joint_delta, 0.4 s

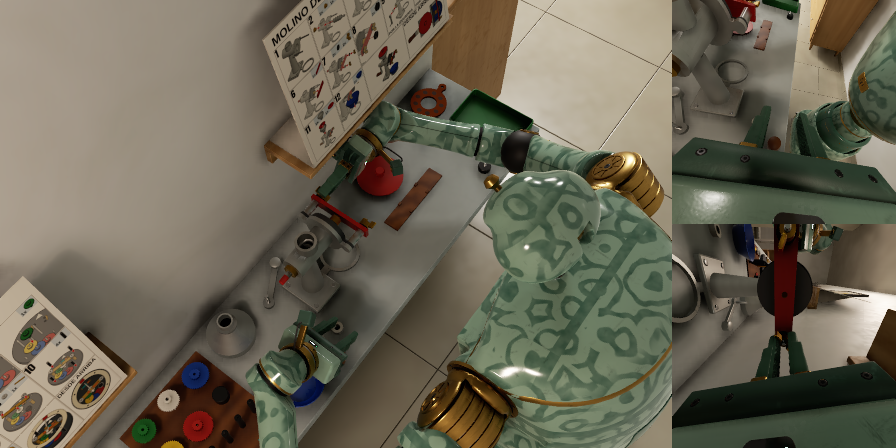R joints 53 21 -39 70 -75 77 150, 573 -24 950, 0 100 -1, -26 1 97, 13. L joints 34 72 -33 128 -86 69 -75, 371 182 934, -1 -79 -61, -100 2 0, 37. Torso joints 268. Base. Camera -13 539 2315, 34 -34 -88, -79 -61 -7

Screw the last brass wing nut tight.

R500500502500499501457527 L500500500499500500499500 B500500500
